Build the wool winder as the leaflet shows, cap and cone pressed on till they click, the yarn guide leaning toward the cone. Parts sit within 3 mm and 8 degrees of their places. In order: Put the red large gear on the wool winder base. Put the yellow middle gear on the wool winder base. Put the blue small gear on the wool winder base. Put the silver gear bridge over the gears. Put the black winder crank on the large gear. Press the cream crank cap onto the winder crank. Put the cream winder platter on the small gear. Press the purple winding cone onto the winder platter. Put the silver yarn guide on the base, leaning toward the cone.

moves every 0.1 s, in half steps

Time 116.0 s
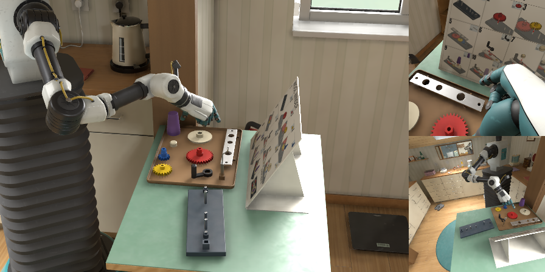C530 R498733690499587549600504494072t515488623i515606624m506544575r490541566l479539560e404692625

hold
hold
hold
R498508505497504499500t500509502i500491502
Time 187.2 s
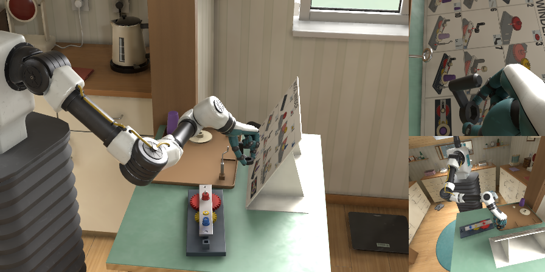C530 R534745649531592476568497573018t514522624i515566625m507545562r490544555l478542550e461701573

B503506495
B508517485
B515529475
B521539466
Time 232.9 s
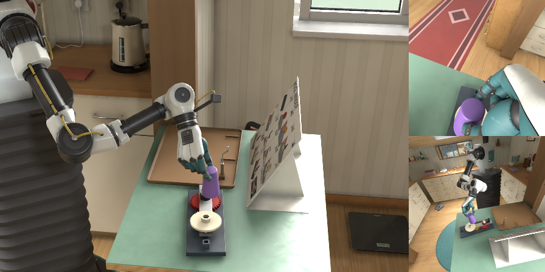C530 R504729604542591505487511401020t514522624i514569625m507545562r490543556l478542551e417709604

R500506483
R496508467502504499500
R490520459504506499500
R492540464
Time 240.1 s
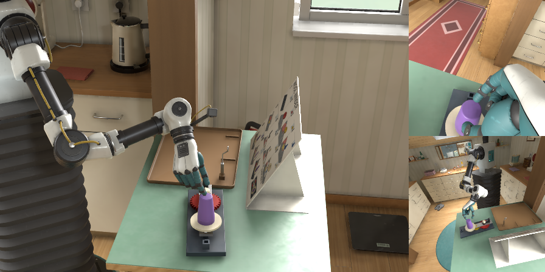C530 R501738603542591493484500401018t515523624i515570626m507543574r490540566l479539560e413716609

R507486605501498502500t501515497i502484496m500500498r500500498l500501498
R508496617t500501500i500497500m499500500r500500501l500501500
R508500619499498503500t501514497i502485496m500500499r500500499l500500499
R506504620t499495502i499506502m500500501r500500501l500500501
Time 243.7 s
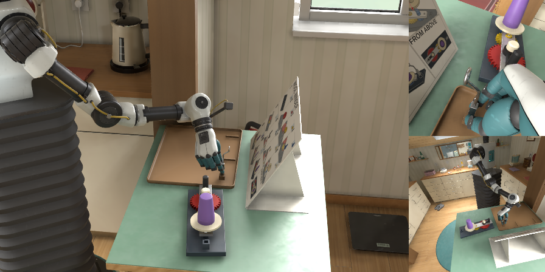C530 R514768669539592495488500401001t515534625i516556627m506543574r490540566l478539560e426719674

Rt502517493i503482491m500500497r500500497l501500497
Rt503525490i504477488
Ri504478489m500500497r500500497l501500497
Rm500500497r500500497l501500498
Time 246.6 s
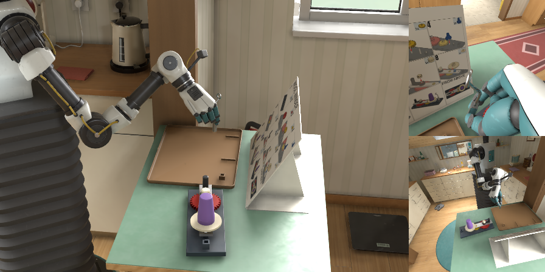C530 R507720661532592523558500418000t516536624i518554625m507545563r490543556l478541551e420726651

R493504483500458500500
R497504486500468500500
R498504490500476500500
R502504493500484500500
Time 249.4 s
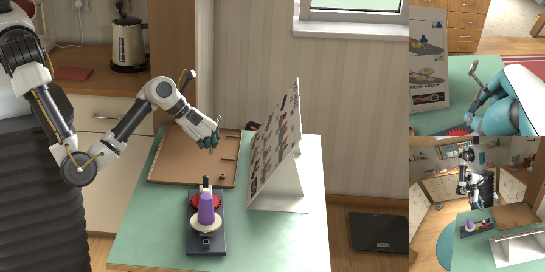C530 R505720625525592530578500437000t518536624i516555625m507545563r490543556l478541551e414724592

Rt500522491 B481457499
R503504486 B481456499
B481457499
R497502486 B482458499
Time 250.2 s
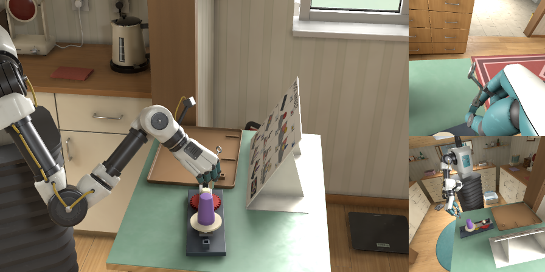C530 R506720582525592531577500437000t516536624i516555625m507545563r490543556l478541551e415726561

R503500533 B489474500
B492480501
Rt501521492i505476489 B494486501
B495491500
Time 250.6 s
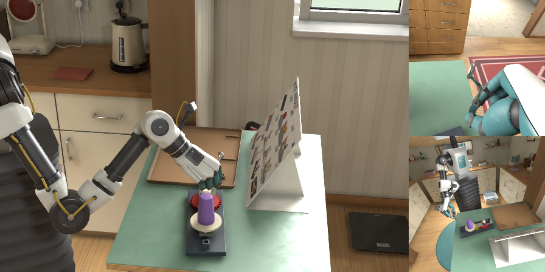C530 R506720577525592530577500437000t516536624i516555625m507545563r490543556l478541551e415727556

B497495500
hold
hold
hold
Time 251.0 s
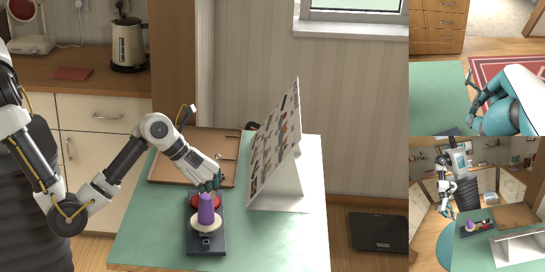C530 R506720574525592530577500437000t514535624i516554625m507545563r490543556l478541551e415727554

Rt503523491
hold
hold
hold
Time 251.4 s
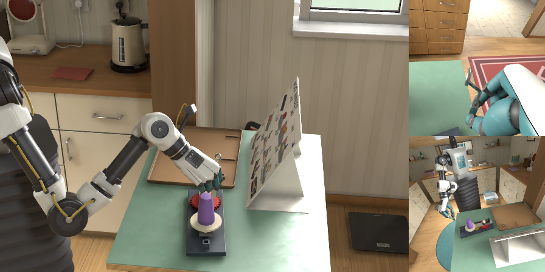C530 R506720575525592530577500437000t514536624i516554625m507545563r490543556l478541551e415727554

hold
hold
R499500503
R507500501500498500500
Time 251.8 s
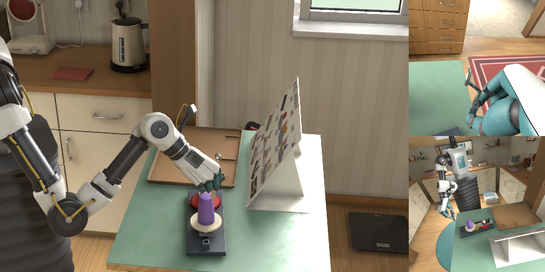C530 R506720575525592530577500437000t514536624i516554625m507545563r490543556l478541551e415727554

R517500500500494500500
R533500497500486500500
R542502496500476500500
R528500495499462498500
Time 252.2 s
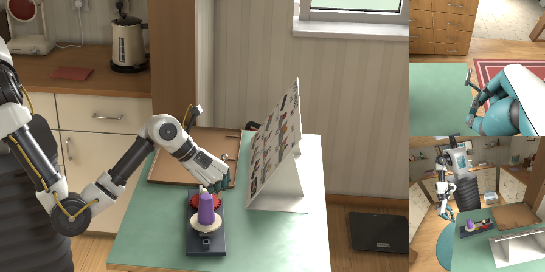C530 R512720574522592532583500444000t514536624i516554625m507545563r490543556l478541551e419724550

R504502494499452498500
R476510494500448500500
R459522495500446500500
R454550497500450500500
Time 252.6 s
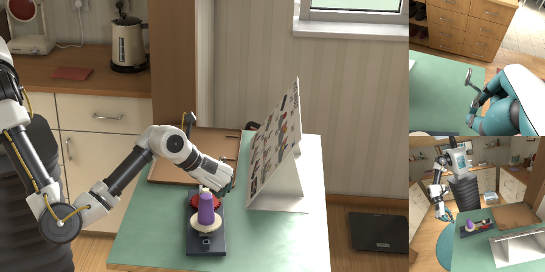C530 R510722573510592537597500474000t514536624i516554625m507545563r490543556l478541551e416715528

R456580498502456499500
R467602503503468501500
R479606502502478499500
R488600503500488500500
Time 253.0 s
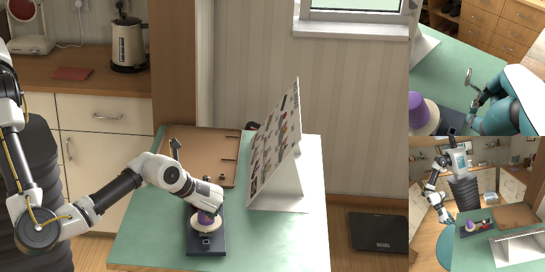C530 R503739572501592539600500498000t514536624i516554625m507545563r490543556l478541551e406712518

R493588503500494500500
R496570501
R498556501
R498538501
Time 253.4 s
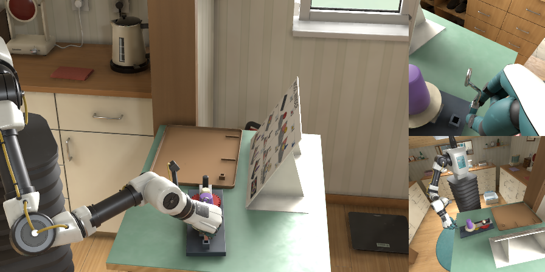C530 R502754572500592539600500500000t514536624i516554625m507545563r490543556l478541551e402719524

R499524503t505523491i505477489
R501512502
hold
hold
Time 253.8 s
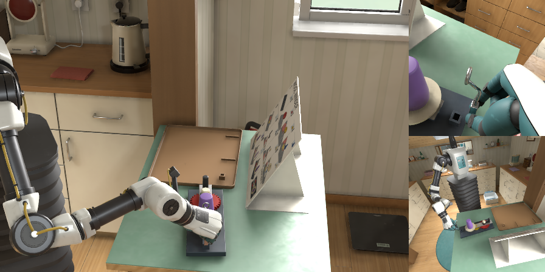C530 R502757572500592539600500500000t515536624i516554625m507545563r490543556l478541551e401720526

R499500503
hold
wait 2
R495500504
R493498505
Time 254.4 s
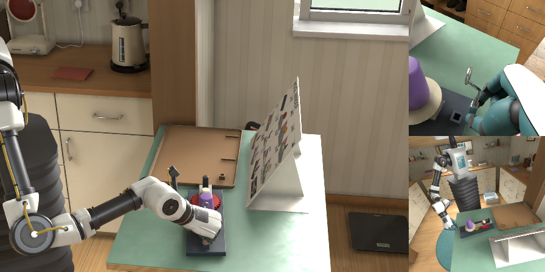C530 R502757573500592539600500500000t515536624i516554625m507545563r490543556l478541551e401720526

hold
hold
hold
R500502504
R499502509500502500500
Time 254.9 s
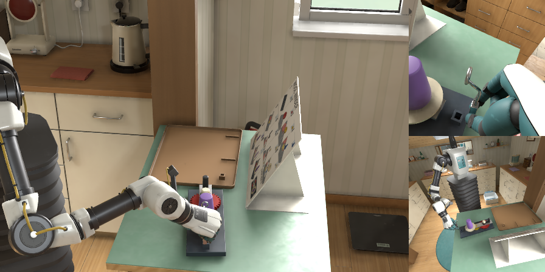C530 R501757573500592539600500500000t515536624i516554625m507545563r490543556l478541551e401720526

R501504513502504499500
R502504514
R501504513502504499500
R499504513502504499500
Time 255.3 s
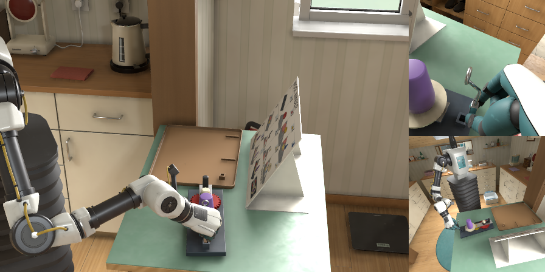C530 R501757575501591540600500497000t515536624i516554625m507545563r490543556l478541551e400722529

R499506513502506499500
R501506513
R501508513502504499500
R500510511
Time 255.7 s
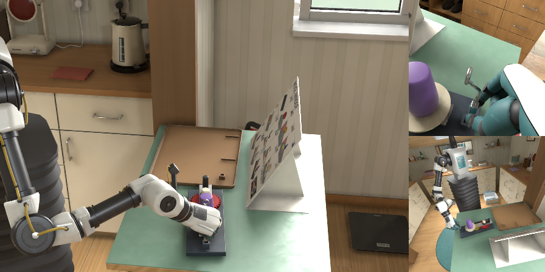C530 R502758577503591541600499495000t515536624i516554625m507545563r490543556l478541551e400725532

R499514507502502499500
R499514503
R498514501
R498514501
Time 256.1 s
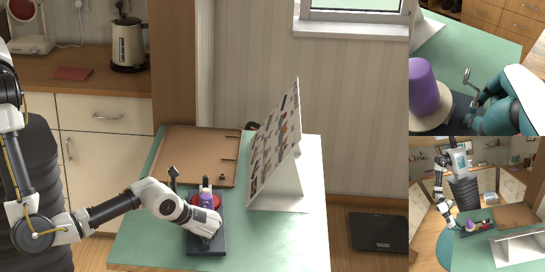C530 R502761578503591542600499494000t515536624i516554625m507545563r490543556l478541551e399726534

R498514501502500499500
R500514500504500500500
R501514502504500500500
R499516503504500500500
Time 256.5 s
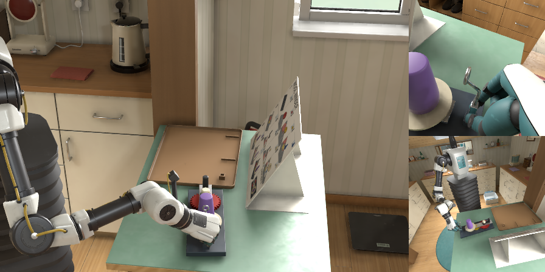C530 R502763578503590544600499494000t515536624i516554625m507545563r490543556l478541551e398726534

R499514503
R498512501502500499500
R499508503
R499504503
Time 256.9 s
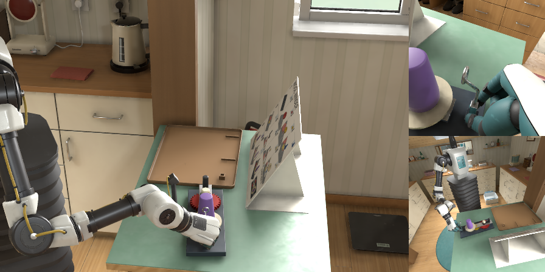C530 R502765578503589545600499494000t515536624i516554625m507545563r490543556l478541551e398726534

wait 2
Rt502514495i502486494
R499502503t500502499i500498499
Rt500498500i500502500
Rt500496500i500503500
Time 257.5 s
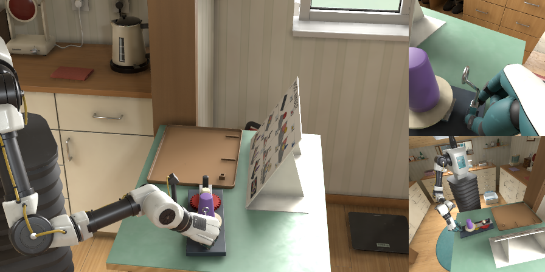C530 R502765578503589545600499494002t515534624i516557626m507545563r490543556l478541551e398726534

Rt500492500i499509499m500500502r500499501l500499501
Rt501490500i499513499m500499505r500499502l501498503
Rt500495501i499510500m500499504r500498506l501498505
Ri499504501m500499507r500499504
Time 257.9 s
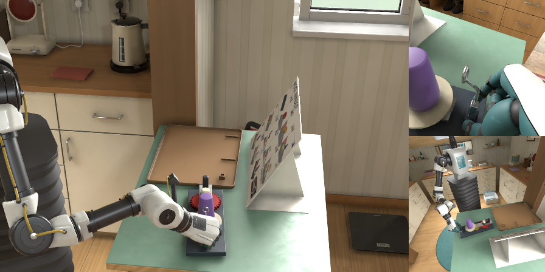C530 R502765578503589545600499494016t515525624i515569625m507544567r490541560l478539555e398726534

R499498498r500499507
R498494490m500500505r500499505l500500502
R497486477i500499500r500499503
R497474460m499500502r500500502l500500502
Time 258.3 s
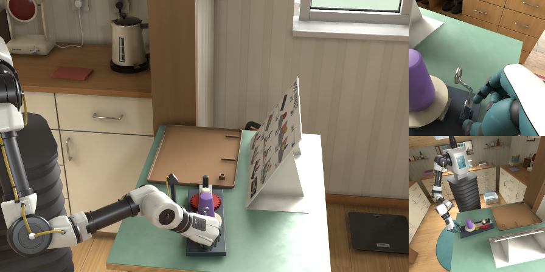C530 R501763575504589545600499494015t515526625i515568626m507543573r490540565l478539557e398725531

R496462448
R495454444l501500502
R495452450m500501501
R496456463
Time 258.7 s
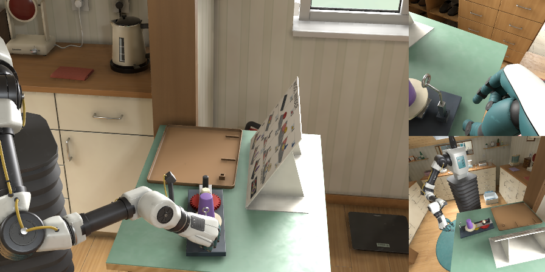C530 R501754564504589545600499494015t515526625i515568626m506543574r490541566l479539559e399711514

R497468477
R498480486
R500490494
hold
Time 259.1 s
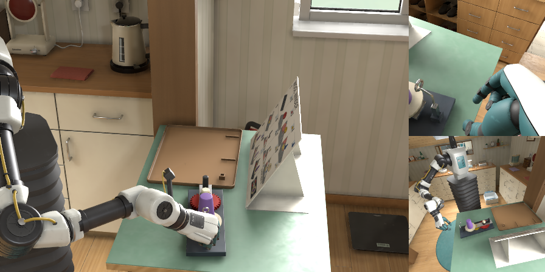C530 R500750561503589545600499494015t515526625i515568626m506544574r490541566l479539559e401701506

hold
hold
hold
hold
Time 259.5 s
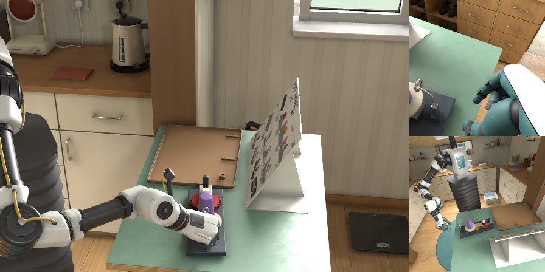C530 R500750561503589545600499494015t515526625i515568626m506544574r490541566l479539559e401701506

R501502502
hold
hold
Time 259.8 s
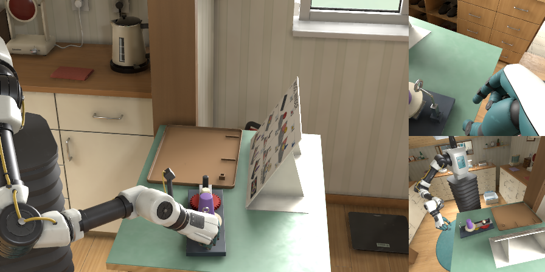C530 R500750561503589545600499494015t515526625i515568626m506544574r490541566l479539559e401701506

R501502502
done
